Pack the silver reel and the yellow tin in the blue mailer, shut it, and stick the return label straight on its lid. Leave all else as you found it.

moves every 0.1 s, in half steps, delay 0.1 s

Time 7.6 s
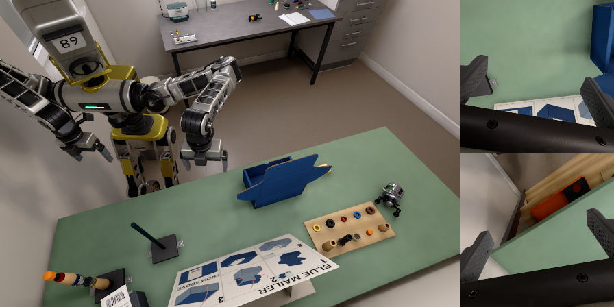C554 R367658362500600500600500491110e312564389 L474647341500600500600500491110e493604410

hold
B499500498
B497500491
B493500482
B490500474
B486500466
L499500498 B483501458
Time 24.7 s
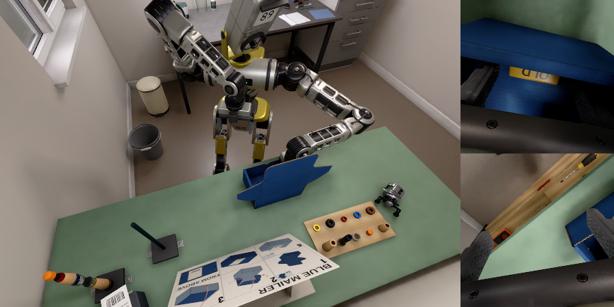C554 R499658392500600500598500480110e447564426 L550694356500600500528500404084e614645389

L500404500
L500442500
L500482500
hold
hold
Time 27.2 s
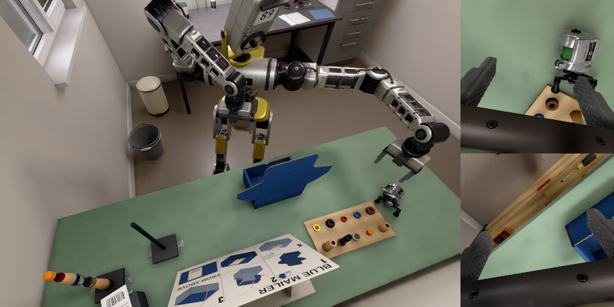C554 R499658393500600500598500480110e447564426 L646678350499600500556501417092e633627423

L561536453499492498500
L539558468499492498500
L521572481499490498500
L508550493
hold
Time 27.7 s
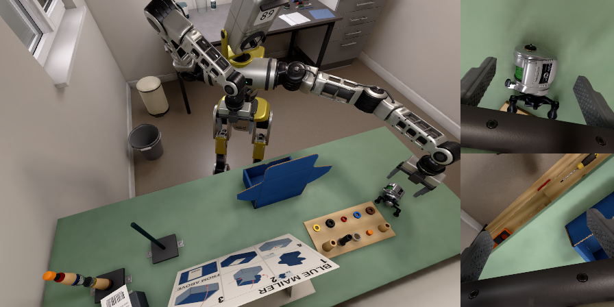C554 R499658392500600500598500480110e447564426 L659692341499600500562501422092e627635406

L499500498499500498500
hold
L497502497500498500500
L484514491500492500500
L472530487500488500500
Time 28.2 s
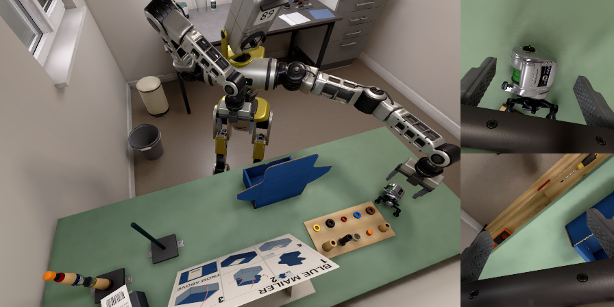C554 R499658392500600500598500480110e447564426 L659693341500600500564500423092e627636405

L479544491500492500500
L492550497
L499544498
L500530500
L500514500
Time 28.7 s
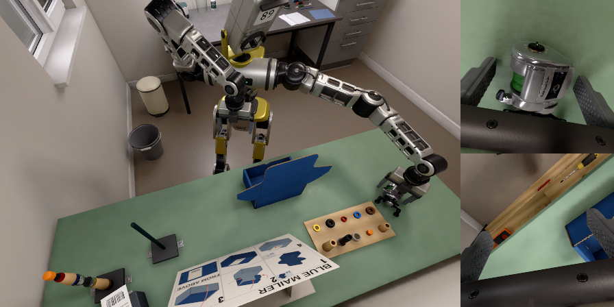C554 R499658392500600500598500480110e447564426 L655704339500600500567500426092e626640404

L500504500
hold
L500500500500500500460
L500500500500500500460
L500500500500500500460
L500500500500500500460
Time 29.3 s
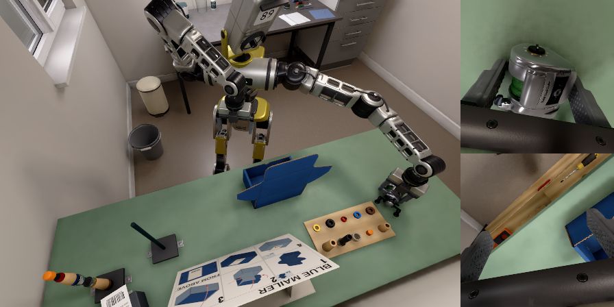C554 R499658392500600500598500480110e447564426 L655705339500600500567500426058e626640404

L500498500500500500490
L500486500500500500490
L500468500500500500490
L498440501
L496418501
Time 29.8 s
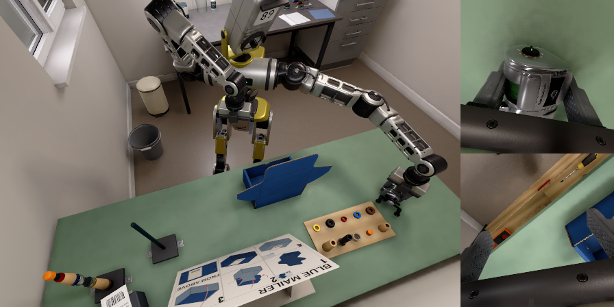C554 R499658392500600500598500480110e447564426 L655702339500600500567500426058e626639405

L489410504
L482418504
L486450503
L494482500
L500498500
